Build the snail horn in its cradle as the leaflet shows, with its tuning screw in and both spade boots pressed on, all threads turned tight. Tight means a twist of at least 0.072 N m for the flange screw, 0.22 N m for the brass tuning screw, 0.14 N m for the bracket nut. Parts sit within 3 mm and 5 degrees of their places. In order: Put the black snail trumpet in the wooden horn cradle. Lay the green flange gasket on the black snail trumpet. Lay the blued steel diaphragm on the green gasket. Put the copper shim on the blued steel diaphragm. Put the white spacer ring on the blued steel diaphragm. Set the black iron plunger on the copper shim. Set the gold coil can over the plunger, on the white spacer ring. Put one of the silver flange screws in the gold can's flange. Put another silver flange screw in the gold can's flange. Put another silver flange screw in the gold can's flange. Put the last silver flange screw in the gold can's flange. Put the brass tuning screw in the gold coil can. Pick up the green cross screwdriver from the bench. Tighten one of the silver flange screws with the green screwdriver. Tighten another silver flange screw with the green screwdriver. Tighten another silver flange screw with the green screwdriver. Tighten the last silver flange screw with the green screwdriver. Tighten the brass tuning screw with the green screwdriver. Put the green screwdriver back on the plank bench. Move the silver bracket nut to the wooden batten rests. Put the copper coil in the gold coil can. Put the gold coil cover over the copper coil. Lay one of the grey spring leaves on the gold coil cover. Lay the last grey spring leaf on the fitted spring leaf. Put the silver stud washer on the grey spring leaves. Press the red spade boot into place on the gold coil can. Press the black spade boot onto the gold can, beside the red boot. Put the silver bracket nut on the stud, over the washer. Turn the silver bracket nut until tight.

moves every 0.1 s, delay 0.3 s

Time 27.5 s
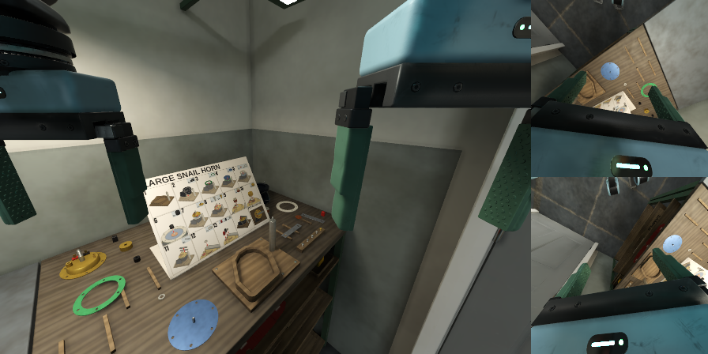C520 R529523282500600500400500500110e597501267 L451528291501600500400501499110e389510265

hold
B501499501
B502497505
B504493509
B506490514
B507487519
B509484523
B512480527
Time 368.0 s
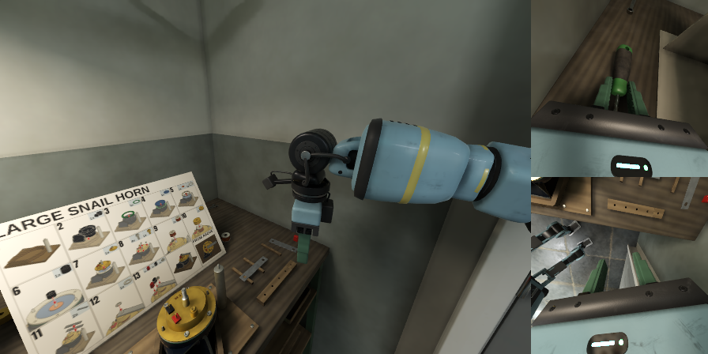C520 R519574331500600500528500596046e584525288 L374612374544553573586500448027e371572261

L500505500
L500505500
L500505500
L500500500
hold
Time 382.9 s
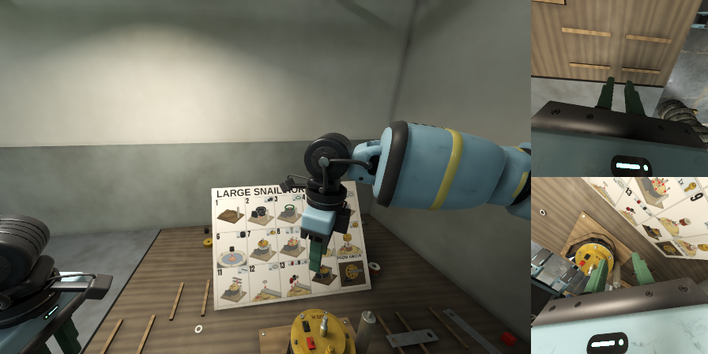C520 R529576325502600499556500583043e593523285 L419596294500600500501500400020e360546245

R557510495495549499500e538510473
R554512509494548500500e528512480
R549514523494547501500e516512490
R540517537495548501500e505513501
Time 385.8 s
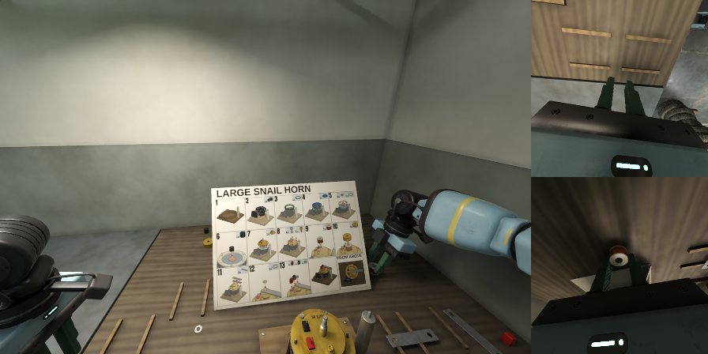C520 R580615361470595497512501401029e602550287 L419596294500600500501500400020e360546245

hold
hold
R500493500
R500484499
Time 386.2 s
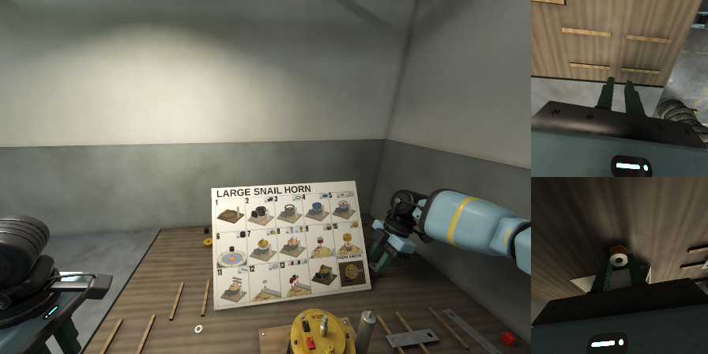C520 R580615361471596497512500401028e601550287 L419596294500600500501500400020e360546245

R500471495
R500463490
R500458482e519471482
R498461472e526470475
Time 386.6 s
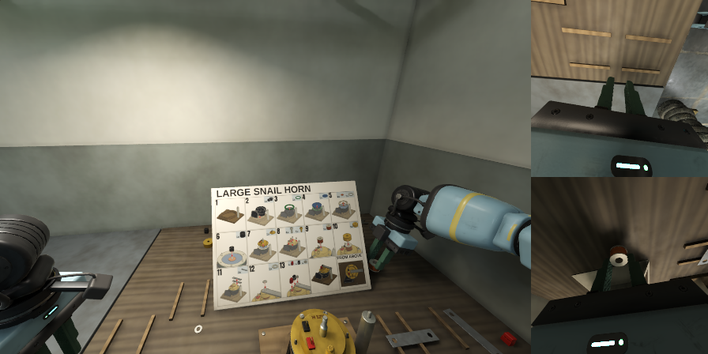C520 R580611361471596497512500401028e602548287 L419596294500600500501500400020e360546245

R495462461
R492465454499499501500
R487473452499492500500
R484479455500483500500
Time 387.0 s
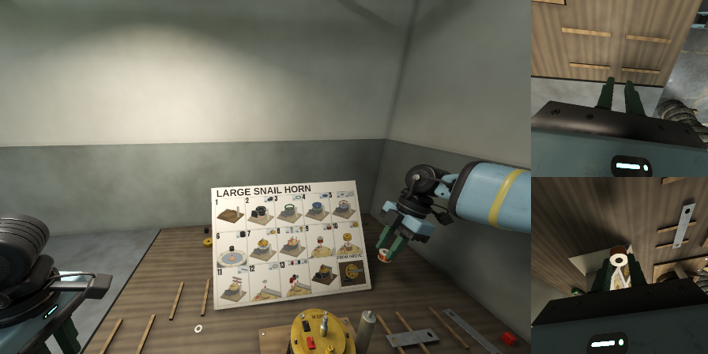C520 R580593352471596497512501401028e610537280 L419596294500600500501500400020e360546245

R485486463499469500500
R488491471499458500500e496495502
R489494477499452500500
R489494479500451500500
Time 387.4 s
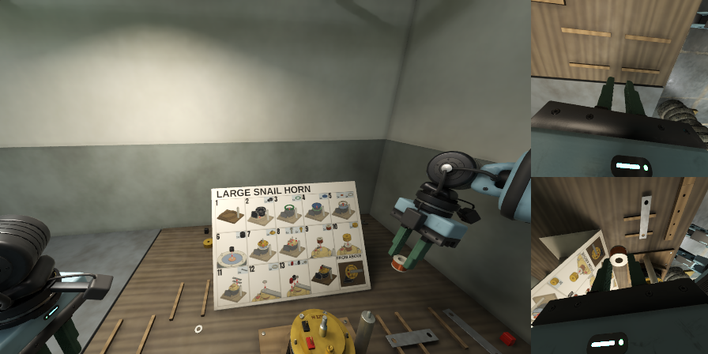C520 R574582332472596493529501404028e622530267 L419596294500600500501500400020e360546246

R489495480500452500500
R489495481500453500500
R488496482500453500500e488494509
R487496483500452499500
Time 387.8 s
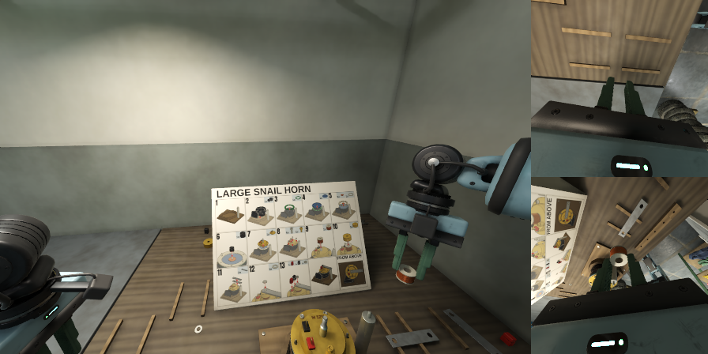C520 R569580322484596476584500446028e619529269 L419596294500600500501500400020e360546245

R486496485500452500500
R486497487500452500500
R485497488500452500500e488495507
R484497489500453500500e488493506
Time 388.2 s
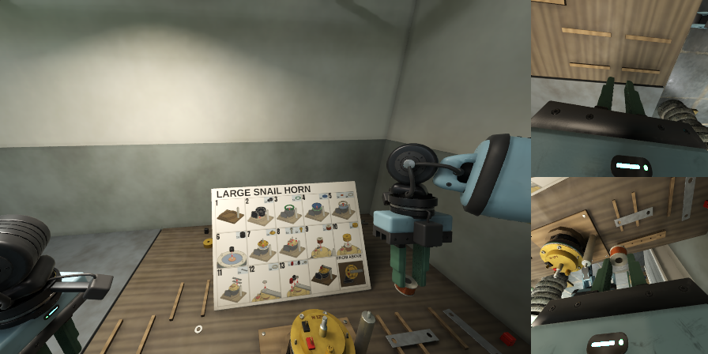C520 R564578314504596471599500515028e614527273 L419596294500600500501500400020e360546246

R482497491500453500500e489495506
R482497492500453500500e489496506
R481498493499453500500e490498506
R480498494500453500500e491498505
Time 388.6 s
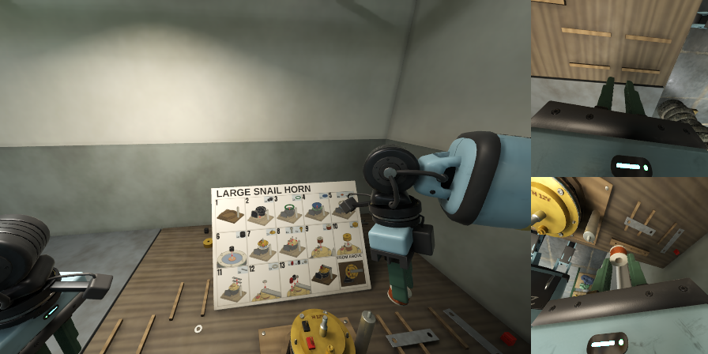C520 R557576309522596481565500576028e609525276 L419596294500600500501500400020e360546246

R479499495500452500500e493498504
R478498496500452500500e493499504
R476498497500452500500e494500504
R476499498500452500500e496501503
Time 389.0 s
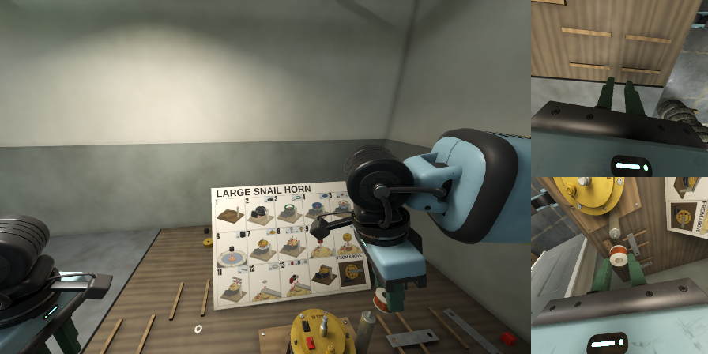C520 R548575306529596503489500599028e604523278 L419595294500600500501500400020e360546245

R475499499500453500500
R474499499500452500500
R474499499500452500500
R475499500500454500500e502506502
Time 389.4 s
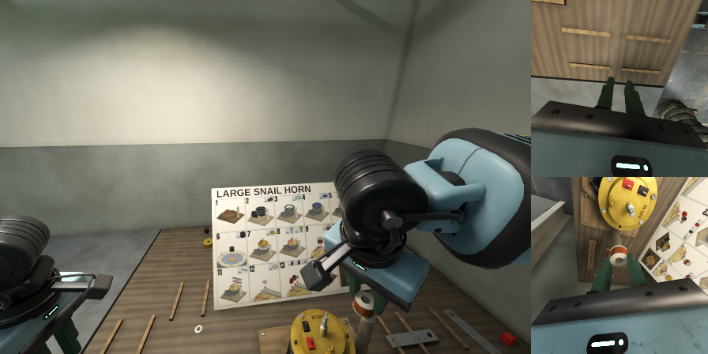C520 R539575305522596520433500574028e603523280 L419596294500600500501500400020e360546245

R478501500500460500500
R483503500500468500500
R491506500500481500500
R497508500
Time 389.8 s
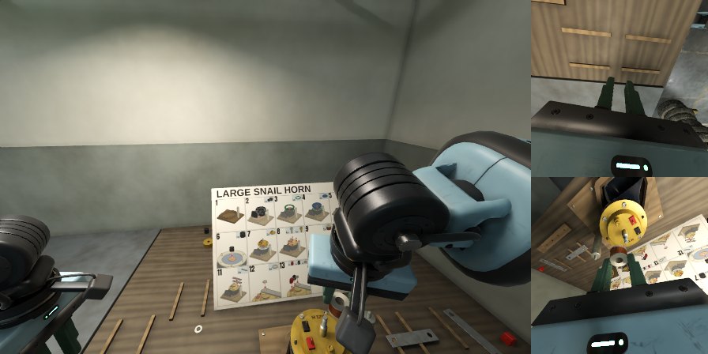C520 R528574305504596529401500514028e602526281 L419596294500600500501500400020e360546245

R500506500500499500500
R500502500
hold
hold
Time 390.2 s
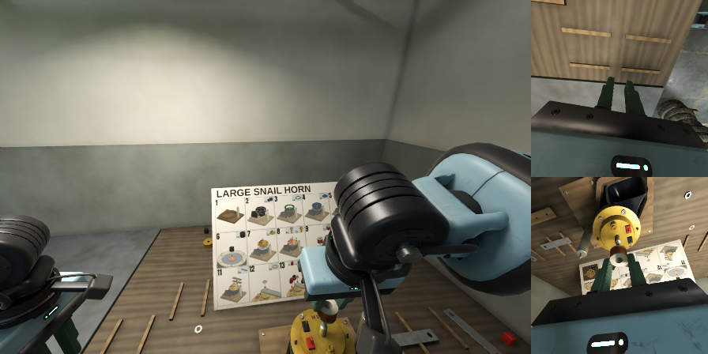C520 R524577305497596529400500491028e602530282 L419596294500600500501500400020e360546245

hold
R500500501
R499502501
R499504500
R500505500
R500506500
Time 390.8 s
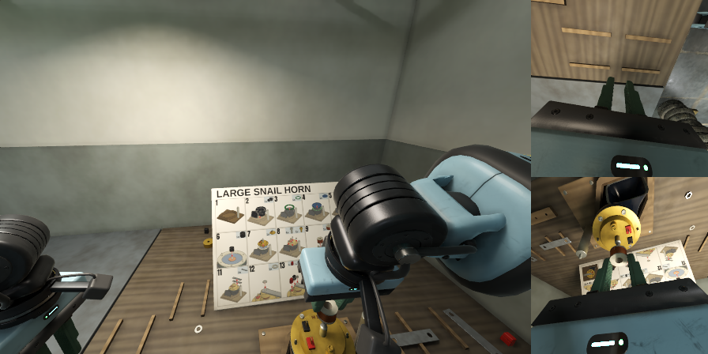C520 R524577305497596529400500490028e602530283 L419596294500600500501500400020e360546246

R500506500
R500506500
R501505500
R501506500
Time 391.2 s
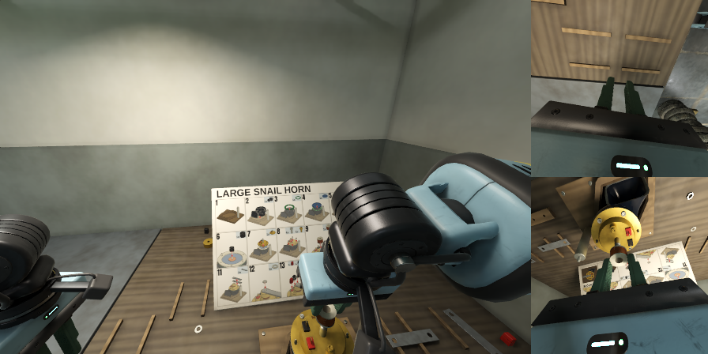C520 R524580305497596529400500490028e602531283 L419596294500600500501500400020e360546245

R500506500
R500506500
R500505500
R500505500
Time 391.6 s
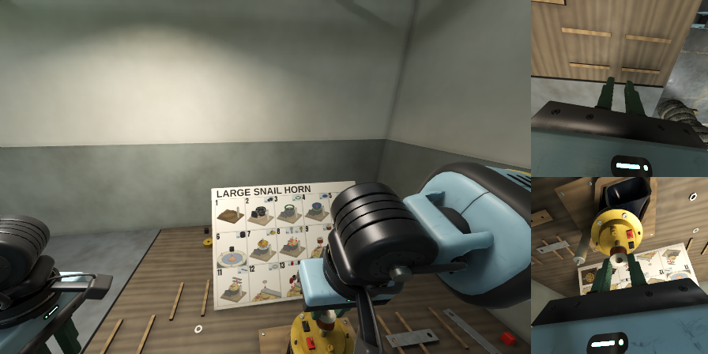C520 R524582305497596529400500490028e602532283 L419596294500600500501500400020e360546246

R500505500
R499505500
R500506500
R500506500
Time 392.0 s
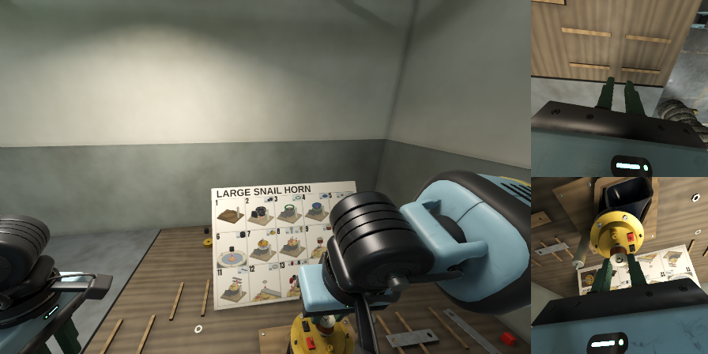C520 R524585305497596529400500490028e602534284 L419596294500600500501500400020e360546245

R500506500
R500505500
R500505500
R500506500
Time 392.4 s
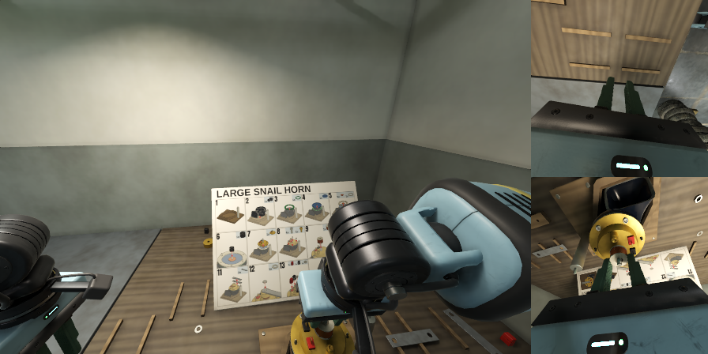C520 R524587305497596529400500491028e602535284 L419596294500600500501500400020e360546245

R500505500e500500500
R500500500
hold
hold
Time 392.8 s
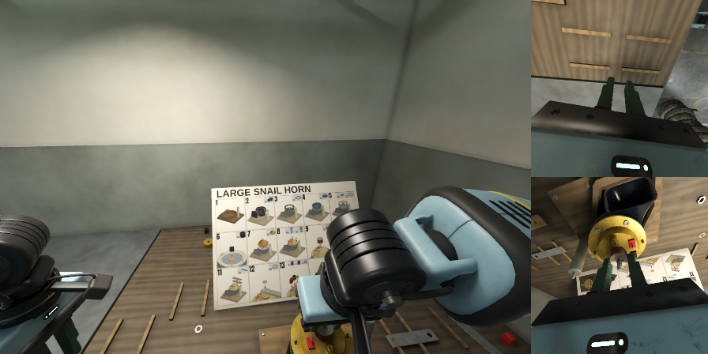C520 R524589305497595530400500491028e602537285 L419596294500600500501500400020e360546246

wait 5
R500500500500500500510
hold
hold
hold
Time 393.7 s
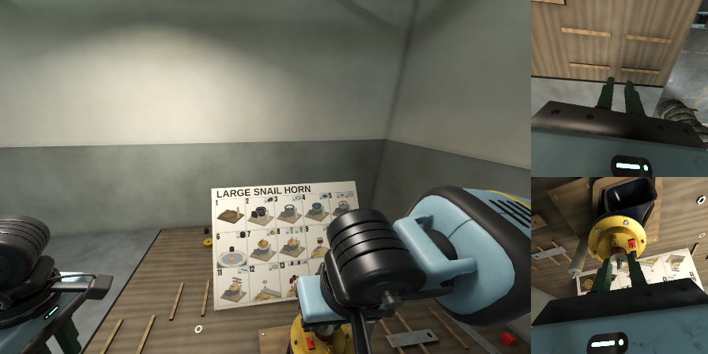C520 R524590305497596529400500490028e602536284 L419596294500600500501500400020e360546246

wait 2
R499489500499500500500
R497479503498500500500
R488475516494500500500
R478477529490500499500
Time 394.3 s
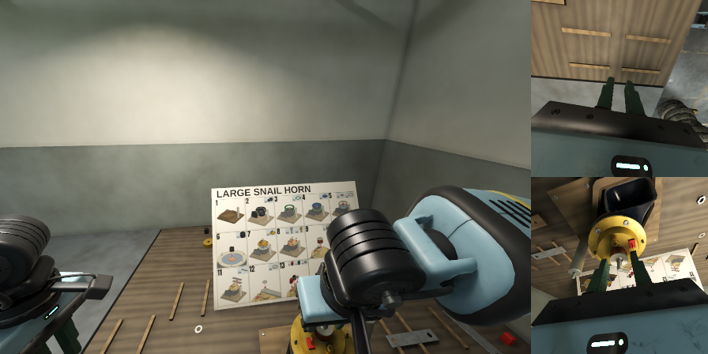C520 R524589305497596529400500490038e602536284 L419596294500600500501500400020e360546245

R470486539488500499500
R467497543489500499500
R470509539490500499500
R476517533491500499500
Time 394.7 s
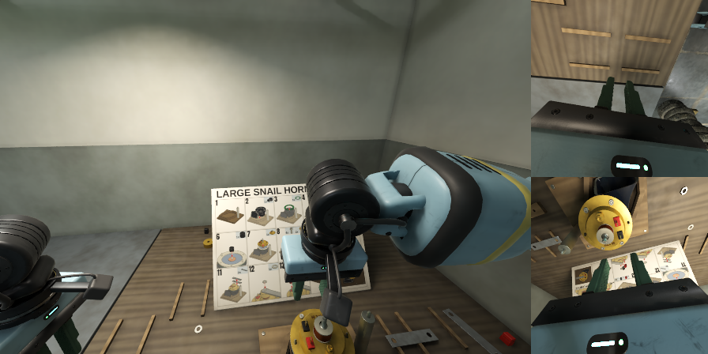C520 R517579314498598519400500490038e596532287 L419596294500600500501500400020e360546246

R485520521493500499500
R493519510496500500500
R498512503
R500504501500500500500
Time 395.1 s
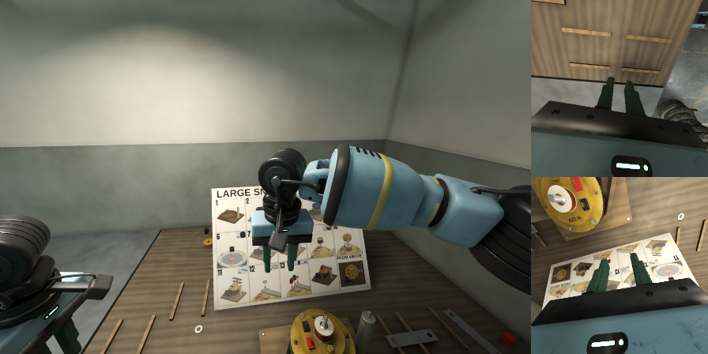C520 R505583329500600503400500490038e576536294 L419596294500600500501500400020e360546246

hold
hold
B500500499
B500499492
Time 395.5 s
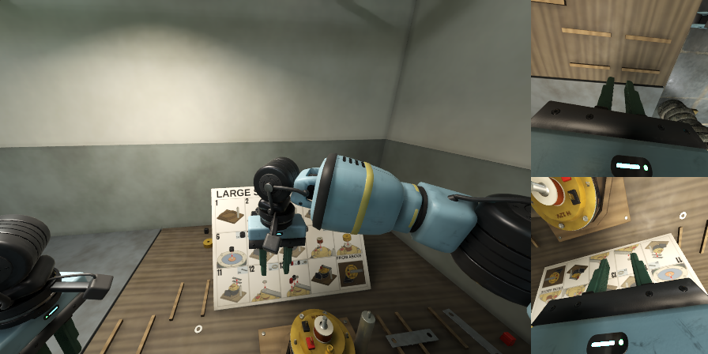C520 R504587331500600500400500490038e572539295 L419596294500600500501500400020e360546246

B501497478
B501495462
B502493449
B502491439
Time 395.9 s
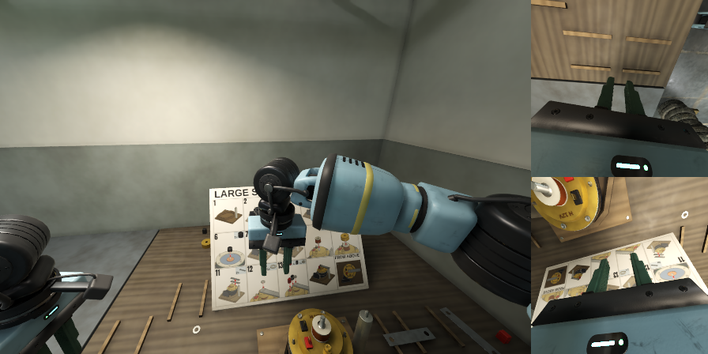C520 R504587330500600500400500490038e572539295 L419596295500600500501500400020e360546245

B502490432
B502490428
B502490430
B502491435
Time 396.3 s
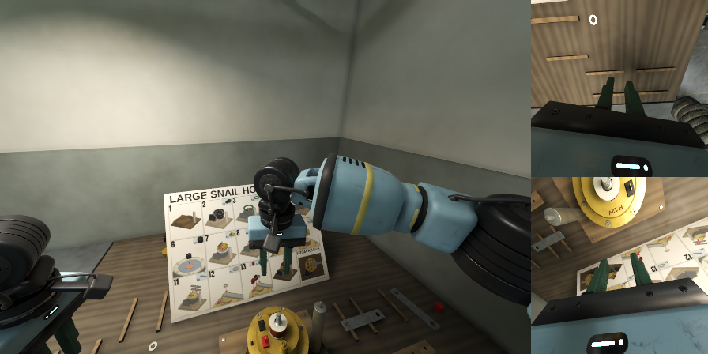C520 R504587330500600500400500490038e569539296 L419596294500600500501500400020e359546242

B501493444
B501494455
R499500499 B501496470
B501498485
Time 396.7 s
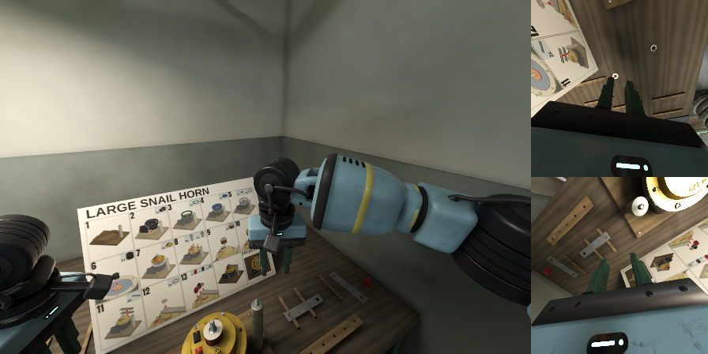C520 R504587330500600500400500490038e572539295 L419596294499600500501500400020e360546245

hold
hold
hold
hold
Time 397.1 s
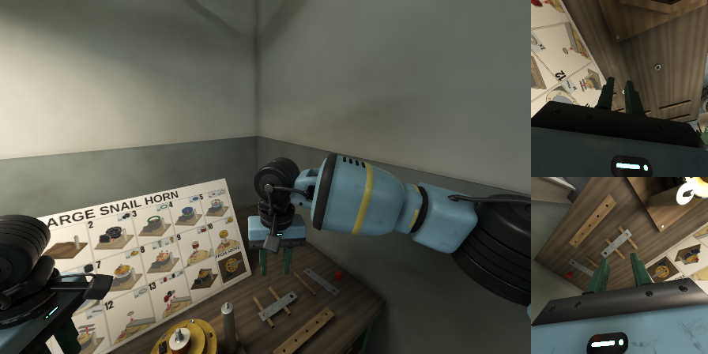C520 R504587330500600500400500490038e572539295 L419596294499600500501500400020e360546245

hold
L498486500500500500530
L494470499
L486457498500499500500
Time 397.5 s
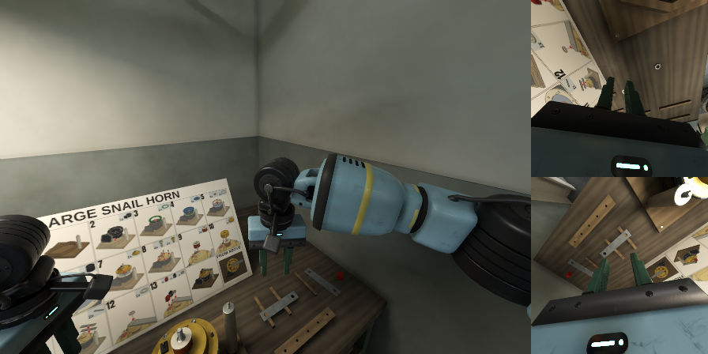C520 R504587330500600500400500490038e572539295 L419596294500600500501500400020e360546246

L476452498
L464453500
L455459503
L447467508500499501500
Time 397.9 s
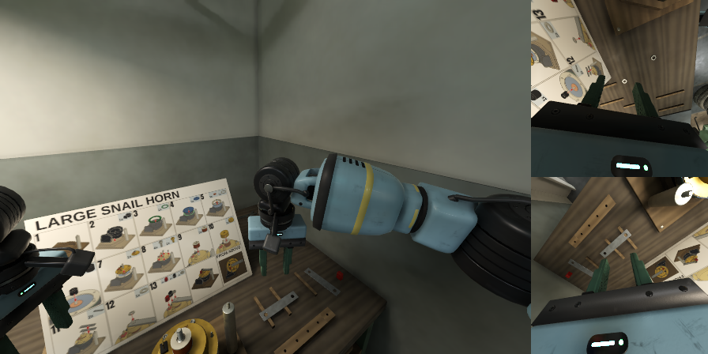C520 R504587330500600500400500490038e572539295 L413579294500600500501500400050e359543242

L445476513e497497489
L444485521499499501500
L445492529
L450502537500499501500
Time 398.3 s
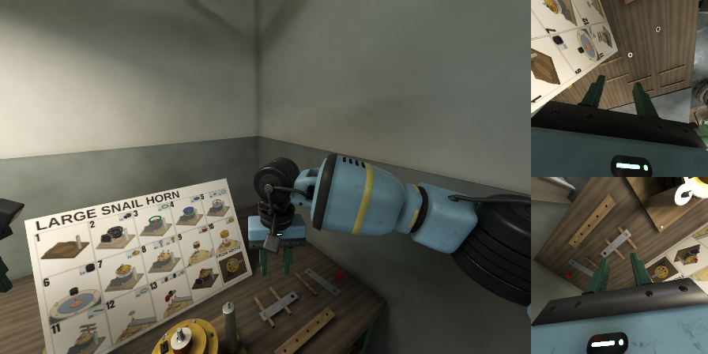C520 R504587330500600500400500490038e572539295 L395565296500600500502500400050e358543237

L455510544e509494521
L462519548e513493529
L469526551e517495536
L478535549500499501500
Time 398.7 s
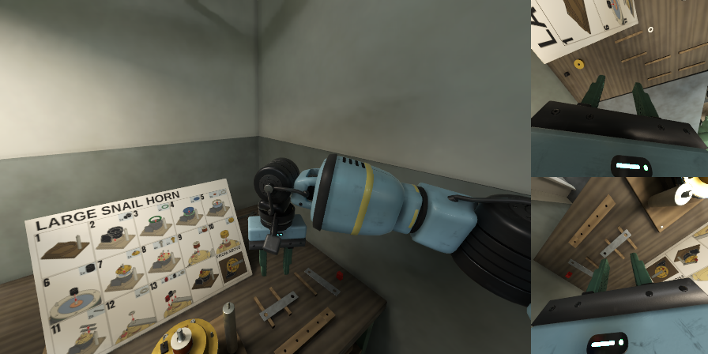C520 R504588330500600500400500490038e572539295 L372563309501600500503500400050e359541239

L484542546
L490550541
L494554534
L497555524
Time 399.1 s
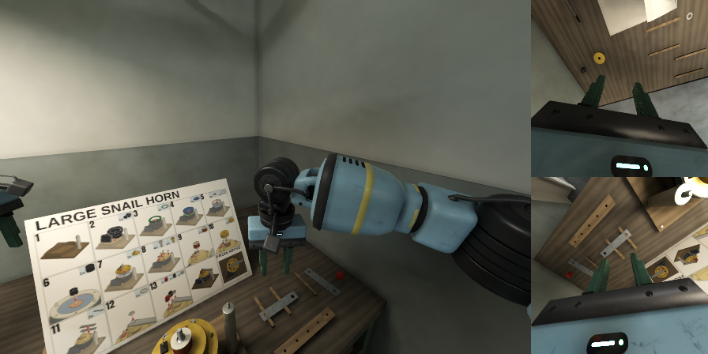C520 R504587330500600500400500490038e572539295 L360574329501600499504499400050e365539253

L499551515501499501500
L500540508
L500528504
L500514501
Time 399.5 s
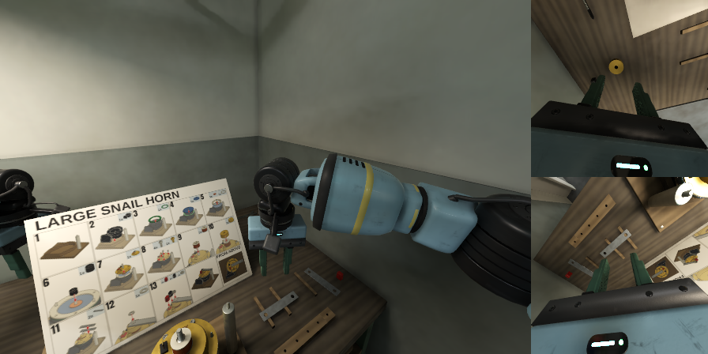C520 R504587330500600500400500490038e572539295 L357599342500600500505500400050e374549267

hold
hold
hold
L500509500
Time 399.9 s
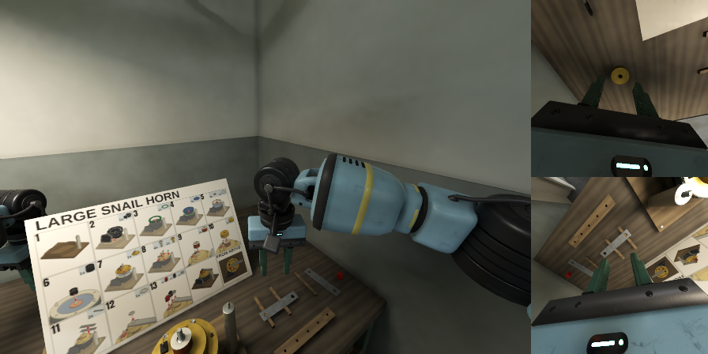C520 R504587330500600500400500490038e572539295 L357606343500600500506500400050e374552268

L500517499
L500520499
L500518500
L500513500
L500507500
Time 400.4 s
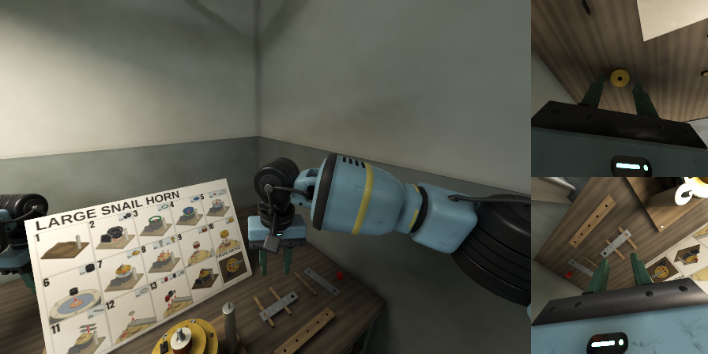C520 R504587330500600500400500490038e572539295 L357610343500600500506500400050e374553268

L500503500
hold
hold
L500500500500500500481
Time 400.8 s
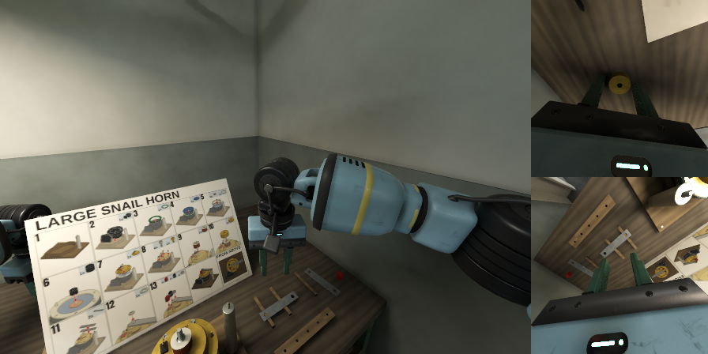C520 R504587330500600500400500490038e572539295 L357616343500600500506500400050e374556268

hold
hold
hold
hold
L500500500500500500493
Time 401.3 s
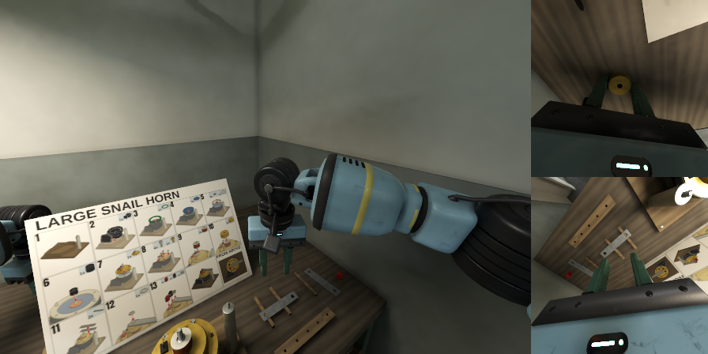C520 R504587330500600500400500490038e572539295 L357616343500600500506500400037e374556268

hold
L500500500500500500504
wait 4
L500489500
L501475500
L502457501
L503445501
L507438502e506471505
L510437502e511468507
